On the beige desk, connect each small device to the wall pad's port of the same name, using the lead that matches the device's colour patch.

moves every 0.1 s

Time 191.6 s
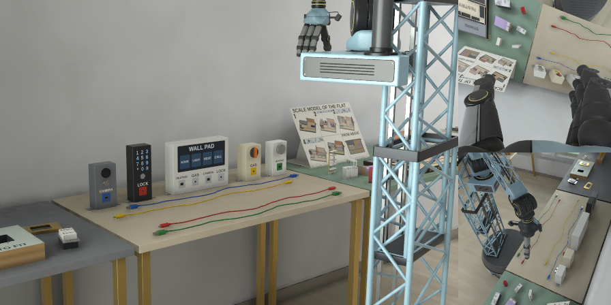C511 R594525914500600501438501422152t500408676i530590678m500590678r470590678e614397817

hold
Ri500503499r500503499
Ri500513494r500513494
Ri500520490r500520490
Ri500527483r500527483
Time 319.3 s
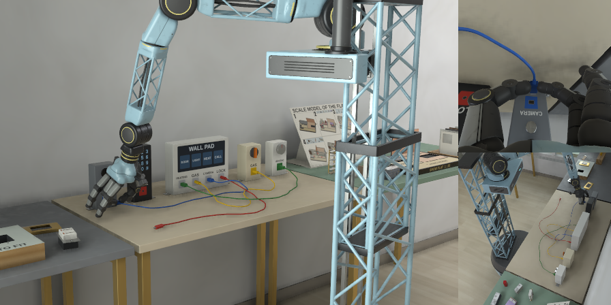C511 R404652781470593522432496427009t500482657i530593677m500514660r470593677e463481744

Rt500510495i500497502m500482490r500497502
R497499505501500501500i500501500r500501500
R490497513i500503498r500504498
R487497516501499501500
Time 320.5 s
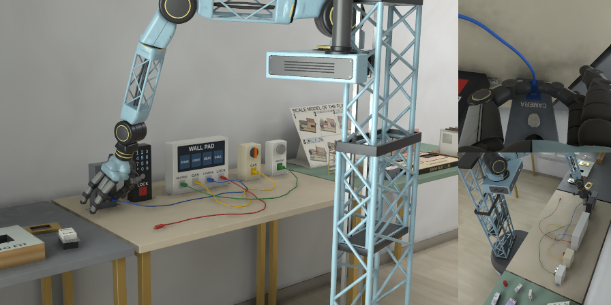C511 R398651789469592524433496426009t500482657i530594676m500514660r470594676e463483748

Rt500521487m500466475
Rt500522486m500465473
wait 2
R499500503t500511494m500480489
R500500501t500499500m500499500
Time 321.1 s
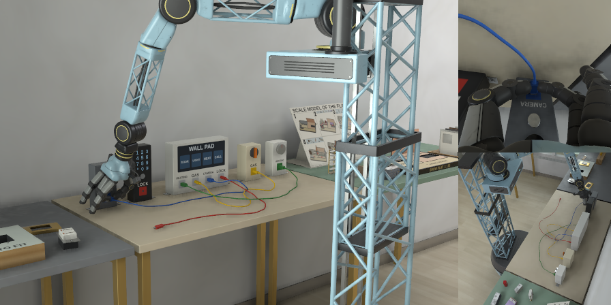C511 R398651789469592524433496426009t500482657i530595676m500515660r470595676e463484748

hold
Rt500499500m500499500
R500501501t500499500m500499500
R501501500t500499500m500500499
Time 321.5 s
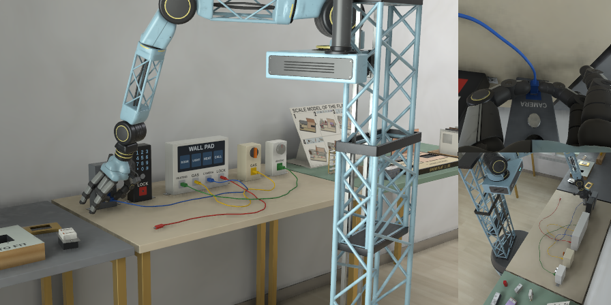C511 R398651789469592524433496426013t500480657i530595676m500517661r470595676e463484748

R505501497498502502500t500496500m500503499
R509501493495504504500t500495500m500503499
R510502493494505504500t500496500
R509502494494505504500t500499500i500504498r500504498
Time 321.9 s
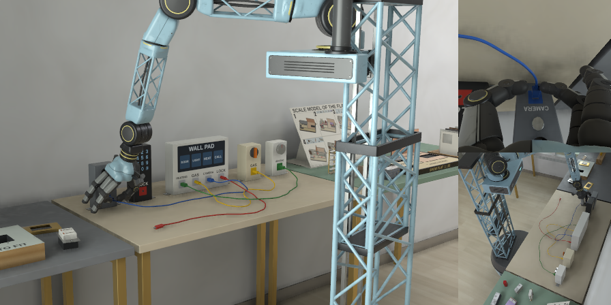C511 R401652786466592520429489431020t500476657i530595676m500519660r470595676e463481756

R504501495t500502500i500515492m500501500r500516491
Rt500502501i500517491r500520489
Rt500501501i500520488r500520488
Ri500516489r500514489
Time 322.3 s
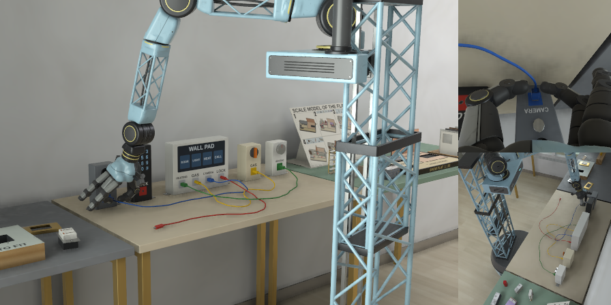C511 R401652785465592519428486432020t500477657i530617664m500520660r470618663e463480761

Rt500501501i500511491m500498500r500509492
R499499499t500505500m500495500
R498499497t500505500m500495500
Rt500504500i500503497m500495500
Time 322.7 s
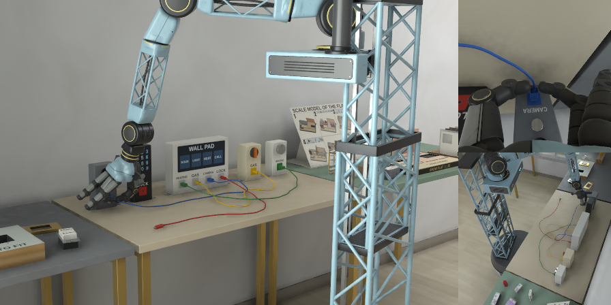C511 R401652785465592518428486432011t500481658i530621660m500516660r470620662e463480761

R499500499t500503500m500495500
Rt500503500m500495500
Rt500504500m500495500
R499499499t500504500m500495500
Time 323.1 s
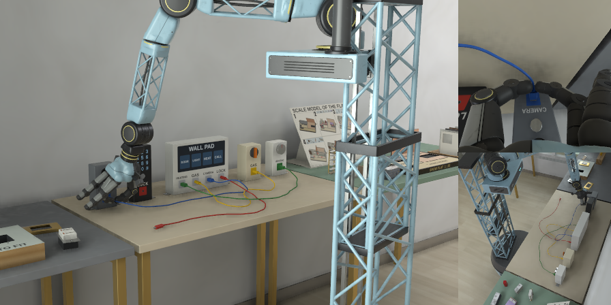C511 R401652784465592518428486432002t500485658i530621661m500510660r470620661e463480760

Rt500504500m500495500
R498499500t500505500m500494500
R497500501t500505499m500494499
R496500503t500504497m500493496
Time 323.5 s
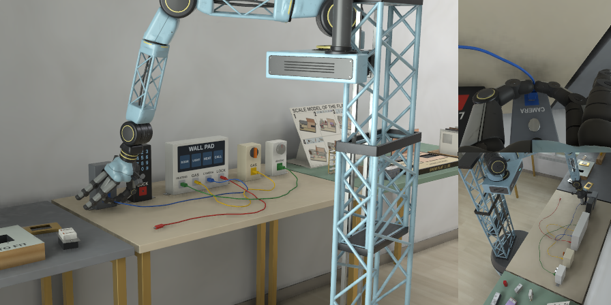C511 R400652784465592518428486432000t500486659i530621661m500508662r470620661e463480759

R496499506t500505496i500502498m500492495r500503497
R495499508t500505497i500501499r500502498
R494499510
R493498511
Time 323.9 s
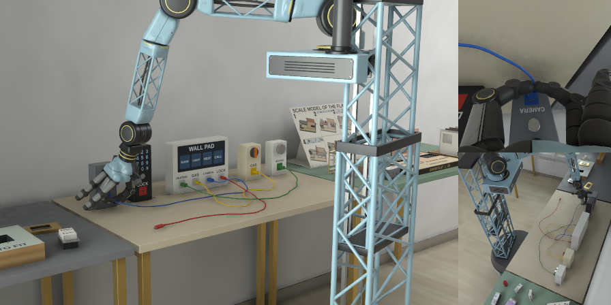C511 R399652784465592518428486432000t500487658i530619662m500508661r470618663e463481759

R492498512i500502498r500503497
R491498513
R491498514
R490498514
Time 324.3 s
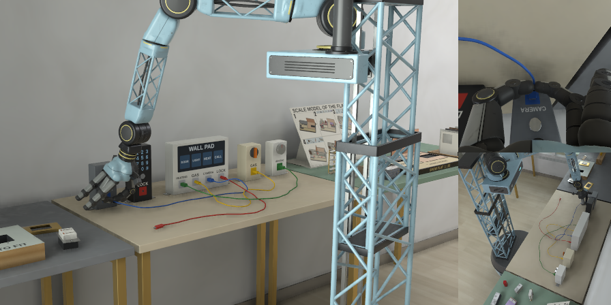C511 R399652785466592518428486432000t500487658i530617664m500508661r470616665e463481760

Rt500506497i500503498m500490495r500504496
hold
Rt500507497i500502498m500489494r500504497
hold
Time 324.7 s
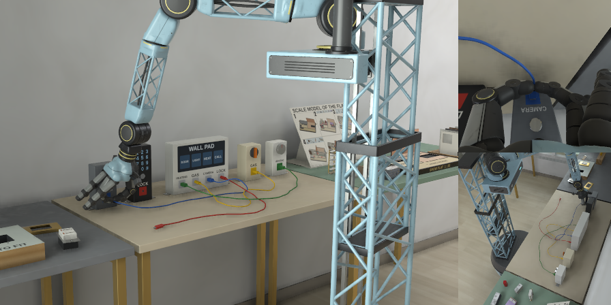C511 R399652786466592518428486432000t500487658i530619662m500508660r470616665e463481760

R489498513i500498501m500487494
R487498515t500508496i500496503m500486493
R486497516i500495504r500500499
R485495518t500509496i500496503m500485492r500499500
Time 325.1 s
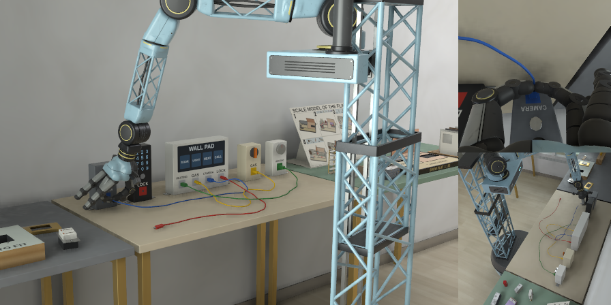C511 R399652786466592518428486432000t500487657i530615665m500508660r470618663e463482760

R487497517i500497502m500484492r500499501
R486497518t500510495i500498501r500495504
Rm500483491
Ri500499501m500482490r500498501
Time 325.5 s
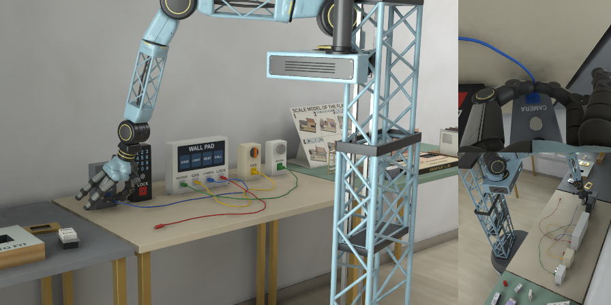C511 R398652786466592518427486433000t500487657i530612667m500508660r470613666e463482760

Rt500511495i500499501r500499501
Rt500511494i500498501m500481489r500498501
R487498516r500496502
R493498509t500506496i500503498m500488493r500501499
R499499501t500496499i500510493m500502498r500509493
R501500500t500490500i500513490m500512500r500513490
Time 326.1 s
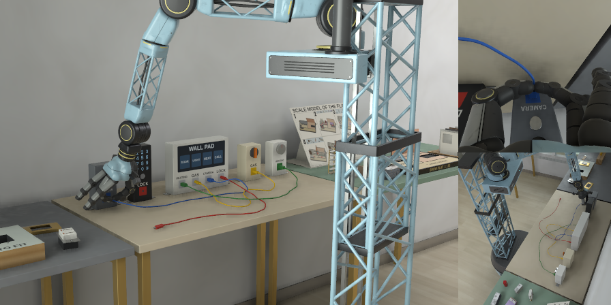C511 R398652786465592519427486433000t500486657i530614665m500509659r470614665e463481760

R502499499t500489501i500510492m500514501r500511492
R505492494500497500500t500489503i500506495m500512502e502489511
R509484488500494500500t500494501m500505500e503480512
R515477482500489501500t500498500m500501500
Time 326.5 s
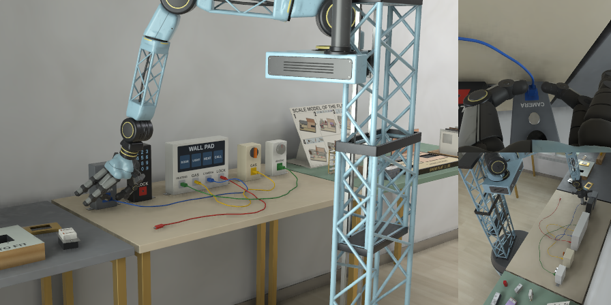C511 R400648784464592517431486429024t500475658i530624657m500523660r470624657e464476763

R521477477500484501500t500501500
R522485477501482501500
R522494479501482500500
R521499479500482500500
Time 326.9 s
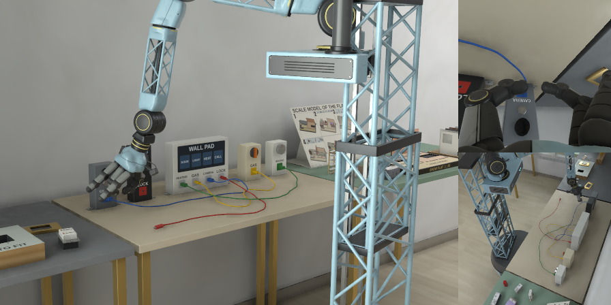C511 R409642774459591509451487414023t500476658i530625657m500522660r470624658e466467771

R521501481500482501500
R520501483500481501500
R519501482500481501500
R518501483500482501500e504501520
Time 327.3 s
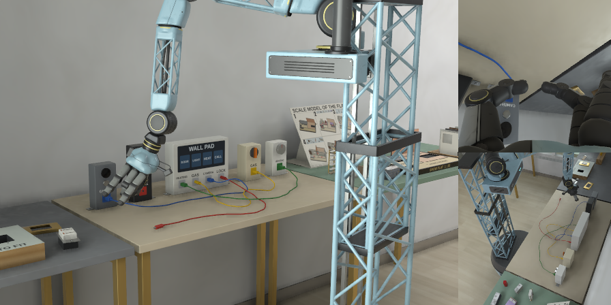C511 R417642767457590500473487404023t500476658i530625657m500522660r470624658e468466778

R518501483500482501500e504501519
R517500485501482501500e503502515
R517500483500481501500e503501514
R517500484500481500500e503502513
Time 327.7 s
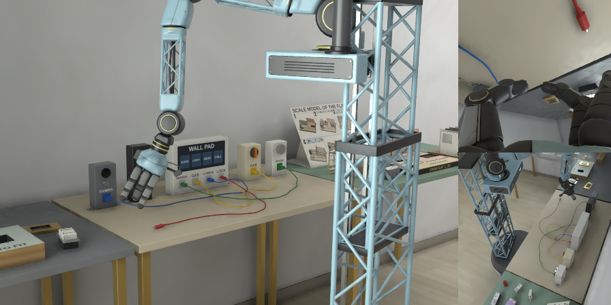C511 R425642758457590488504489401023t500476658i530625657m500522660r470624658e469467784

R517501485500482500500e503501512
R517500484500482501500e502502509
R518501483501482501500e501504507
R518501482501482501500e501503507
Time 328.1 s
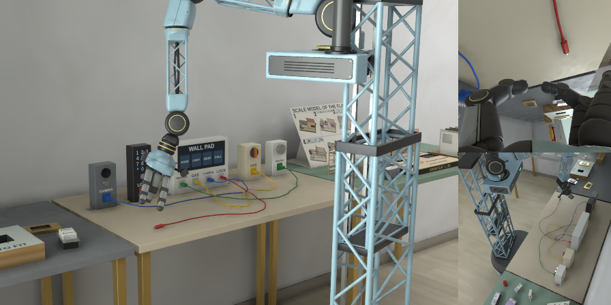C511 R433642751461590478531490405023t500476658i530625657m500522660r470624658e469467787

R519501482500482501500e501503505
R519501482500482501500e500503502
R519503482501481501500e500504503
R517506483501481500500e500508505
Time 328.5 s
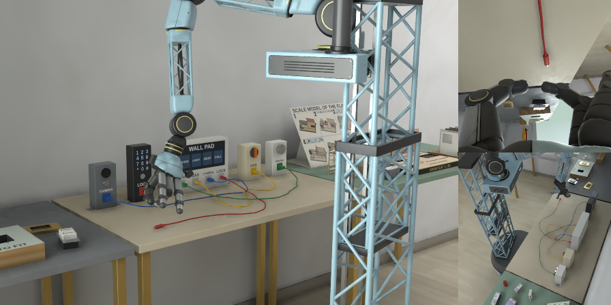C511 R441643743467589470556492417023t500476658i530625657m500522660r470624658e469469788

R515510485500483500500e499512504
R510511490500486500500
R507511494500490500500
R503507498500495500500
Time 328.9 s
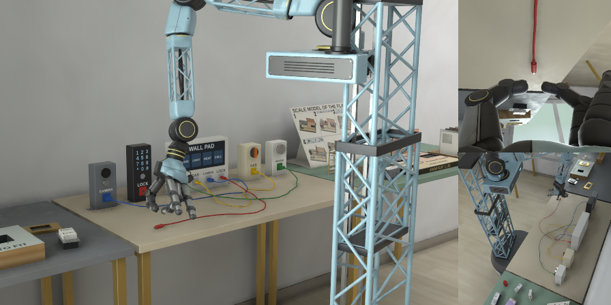C511 R446648738474590464572493431023t500476658i530625657m500522660r470624658e469474789

hold
R500500500
hold
R500502500
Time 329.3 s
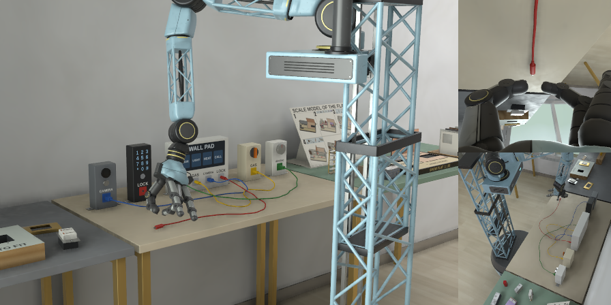C511 R446649738475590464573493432023t500476658i530625657m500522660r470624658e469474789

R500511501
R500521502500499500500
R501525502
R501522502
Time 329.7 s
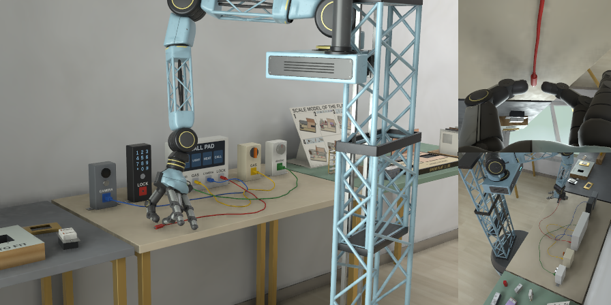C511 R447657738475590463574493433023t500476658i530625657m500522660r470624658e468482790

R500513501
R500504500
hold
hold
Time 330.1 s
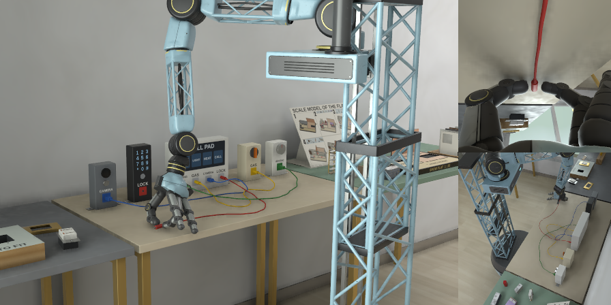C511 R447659738475590464574493433023t500476658i530625657m500522660r470624658e468485789

Rt500501500m500498500
R501503500t500504500m500495500
R501505500m500495500
R502505499500499500500m500495500
Rt500503501m500495500
